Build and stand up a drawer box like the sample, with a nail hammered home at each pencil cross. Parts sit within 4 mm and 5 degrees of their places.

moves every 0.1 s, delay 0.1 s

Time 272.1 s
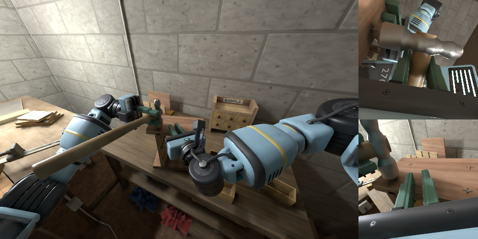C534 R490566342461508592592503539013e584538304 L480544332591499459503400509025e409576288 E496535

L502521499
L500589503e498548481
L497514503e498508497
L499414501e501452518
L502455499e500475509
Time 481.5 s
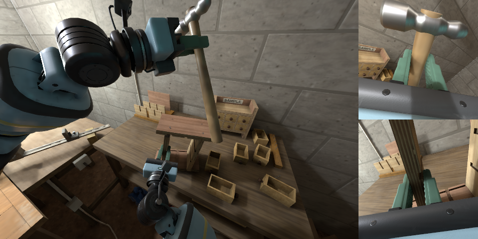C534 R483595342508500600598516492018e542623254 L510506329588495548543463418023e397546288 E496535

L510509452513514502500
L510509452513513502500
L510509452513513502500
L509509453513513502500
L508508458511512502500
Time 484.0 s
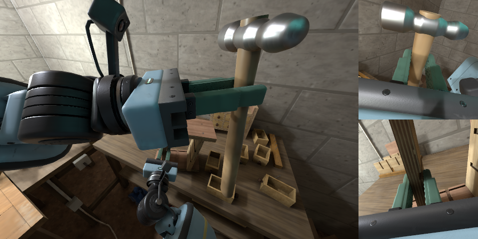C534 R483595342508500600598516492018e542623254 L518514289599490508508500400024e391543285 E496535

hold
hold
hold
hold
L500500500500500503500
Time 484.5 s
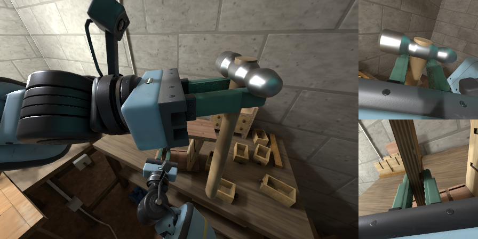C534 R483595342508500600598516492018e542623254 L518513289599490508508500400029e391543285 E496535

L499502500500500508500
L498500500500500509500
L498499501
hold
hold
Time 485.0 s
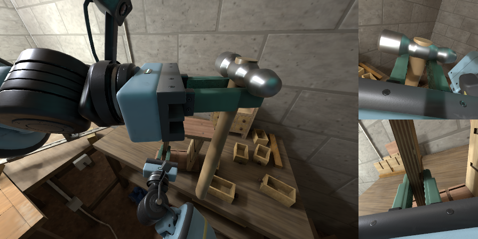C534 R483595342508500600598516492018e542623254 L518514289600500508508500400029e388529280 E496535

hold
L500499500500500500471
hold
hold
hold
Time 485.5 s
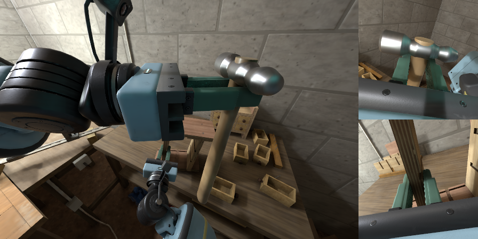C534 R483595342508500600598516492018e542623254 L518514289600500508508500400025e388529280 E496535

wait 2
R501500500500500500500 L499499502496501500500e500502500
R501500500500500501500 L497497506492501501500e500502500
L495496510488502501500e500510503
R501500499500500501500 L494494512486503501500e503521507
L493497514483503502500e508534512
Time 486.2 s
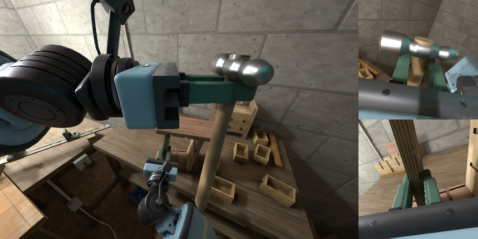C534 R483595342508500600598517492018e543624254 L516514292600503505506486401025e388534282 E496534

R501500500500500501500 L492492513483503502500e511534512
L492494514482503501500e514532511
L492493514482504501500e515527510
L493495514482504502500e513521508
L493494514482503502500
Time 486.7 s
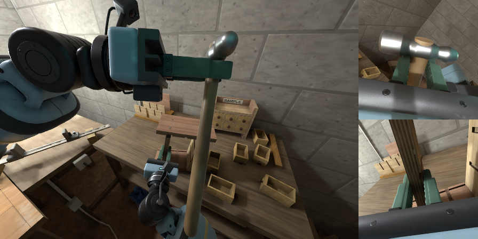C534 R483595342508500600598518492018e543624254 L511510300600508496500451413025e395549287 E496535

L493494514482503502500
L492495514482503502500
L492497514482503502500
L492501516482503502500
L493508518483503503500e508511503
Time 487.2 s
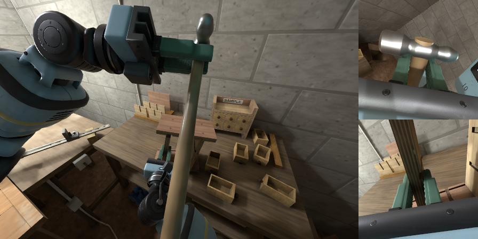C534 R483595342508500600598518492018e543624254 L507509308599509488498427432025e398551289 E496535

L493515520483503504500e509515503
L493521521482503504500e507514502
L492524522482503504500
L492525523483503504500e510516502
L492525523482504505500e513516503
